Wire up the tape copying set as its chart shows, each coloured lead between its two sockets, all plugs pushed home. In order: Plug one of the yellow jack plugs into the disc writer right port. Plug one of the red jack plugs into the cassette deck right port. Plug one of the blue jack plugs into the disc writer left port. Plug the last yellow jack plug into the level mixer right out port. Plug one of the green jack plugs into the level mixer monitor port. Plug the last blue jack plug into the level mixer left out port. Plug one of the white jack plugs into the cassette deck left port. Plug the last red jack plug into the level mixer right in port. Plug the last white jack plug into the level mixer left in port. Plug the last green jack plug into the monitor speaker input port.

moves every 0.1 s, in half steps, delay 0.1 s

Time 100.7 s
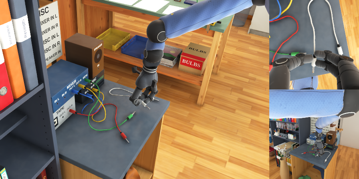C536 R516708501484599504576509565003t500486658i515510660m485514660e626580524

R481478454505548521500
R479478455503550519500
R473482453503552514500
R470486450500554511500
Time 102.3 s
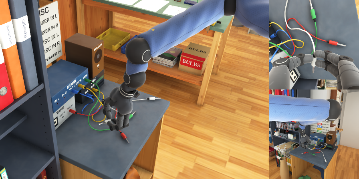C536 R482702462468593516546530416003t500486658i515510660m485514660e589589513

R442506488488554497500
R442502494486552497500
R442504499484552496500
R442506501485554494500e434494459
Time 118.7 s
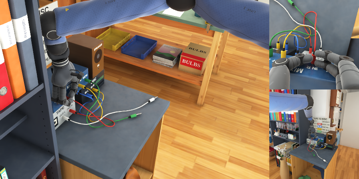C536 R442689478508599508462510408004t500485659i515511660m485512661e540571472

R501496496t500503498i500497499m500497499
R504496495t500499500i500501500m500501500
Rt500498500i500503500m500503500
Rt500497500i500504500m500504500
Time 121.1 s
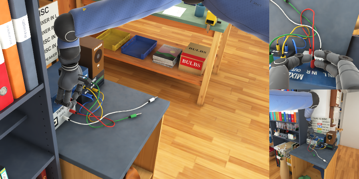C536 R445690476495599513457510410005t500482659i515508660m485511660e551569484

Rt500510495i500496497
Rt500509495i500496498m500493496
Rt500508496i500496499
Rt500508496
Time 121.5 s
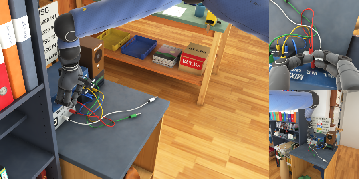C536 R446690476495599513457510410000t500486658i515505658m485512660e551569484

hold
Rt500509495i500496498m500491496
Rt500511494i500494497m500489495
Rt500513493i500493496m500488494
Rt500515491i500491495m500486493
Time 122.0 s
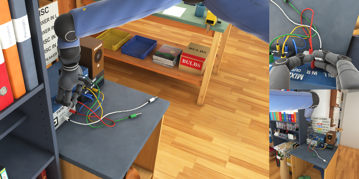C536 R446690476495599513457510411000t500487658i515504658m485512660e551569484

Rt500517489i500490494m500484491
Rt500518487i500489493m500482490
Rt500519487i500489493
Rm500481490
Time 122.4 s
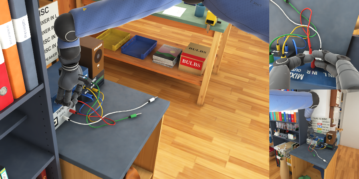C536 R446690476495599513456510411000t500487659i515503658m485512661e551569484

R499498497
R494496500i500489493
R490494503
R486494503
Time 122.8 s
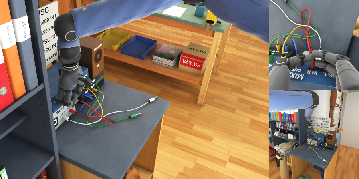C536 R445689476495599513456510411000t500487659i515502658m485512661e551569484

R486496503
R488496504
hold
hold
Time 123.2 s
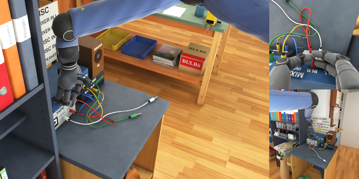C536 R445689476496599513456510411000t500487659i515502658m485512661e550569483

R496496499t500517488i500491494m500483490
R501496496t500508494i500501498m500492495
R504498495t500496499i500513501m500503498
R507494494499500502500t500492501i500516502m500507499
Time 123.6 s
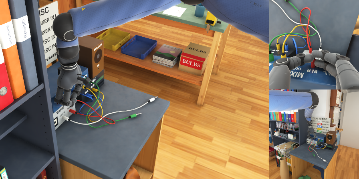C536 R445690476495599513456510411000t500487659i515503658m485512661e550569483

R522476487501502509500t500491501i500515502m500508500
R542462486504508517500t500497500i500505501m500503500
R555472502503520525500t500497499i500504500m500503500
R559490519497532529500
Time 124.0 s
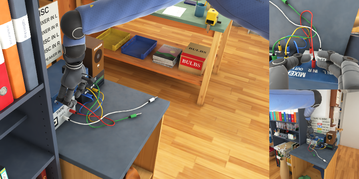C536 R450685475487598516451507413016t500480659i515519660m485518660e564566495

R562500529495540530500e598520573
R560504528493542529500e597524566
R563506527492546527500e593528558
R567508531490548526500
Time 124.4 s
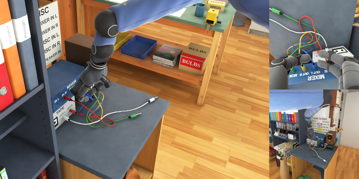C536 R464685481470594519427490433020t500478659i515521660m485520660e585570509

R572512535491550524500
R576516536488552521500
R578520537485554516500e576530532
R583522541484554513500e577524528
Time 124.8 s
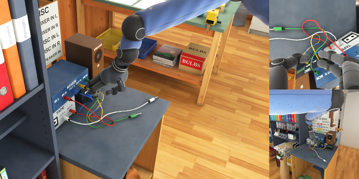C536 R480688490463590524410471468020t500478659i515521660m485520660e604577518

R585522542483554511500
R586524544483556511500
R584526544483556506500
R580528542481552499500e551516512
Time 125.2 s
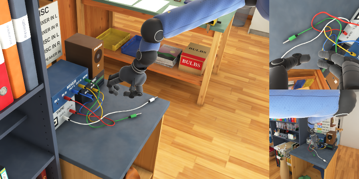C536 R496693499465590527408462507020t500478659i515521660m485520660e618581522

R573526537481548495500
R568526535478546489500
R562526535477542487500
R556524533476538484500
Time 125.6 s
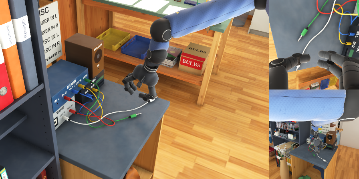C536 R515701509480595522419471551020t500478659i515521660m485520660e630585525

R549522528477536482500
R543520523478532480500e488506497
R535520520481526484500e488508497
R526518515484520487500e493512502
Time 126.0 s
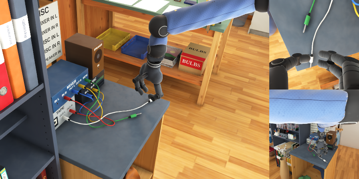C536 R525707515495599509431490572020t500478659i515521660m485520660e630587525

R518518509490512492500e490510498
R507520503497506497500
R503512499
hold
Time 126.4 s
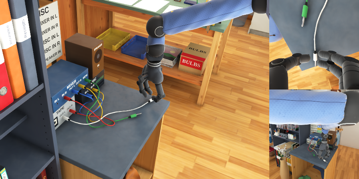C536 R529712517502600501439500579020t500478659i515521660m485520660e629589525

R501496496
R501496496500500500500
hold
hold
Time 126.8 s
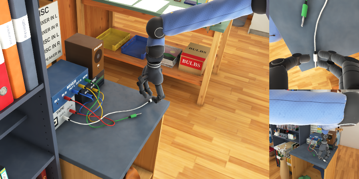C536 R529712517502600501439500579020t500478659i515521660m485520660e629589525

R498508499500490500500
R497520501500482500500
R497524501500486500500
R498522499
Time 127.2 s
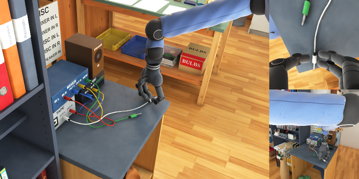C536 R528716518502600501432501573020t500478659i515521660m485520660e627590524

R499512497
hold
hold
R501496496500498500500t500506500i500496500m500496500
